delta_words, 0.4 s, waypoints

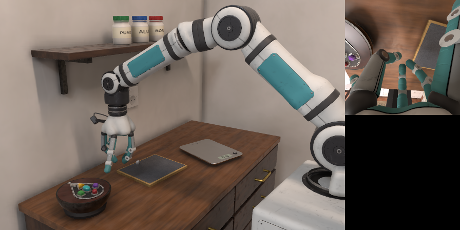R -173 438 1006, 0 100 -1, 99 0 14, 16, tips 0 -16 147, 112 -37 130, 9 13 147, -10 13 147, -112 -36 130. Base. Camera 540, 0 28 96, 100 1 0

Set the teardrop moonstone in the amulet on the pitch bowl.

R right 29 down 18 away 115 tipaway 1 cw 22 open 1t500500500i502500498m500500500r500500500l498499498 B500500500
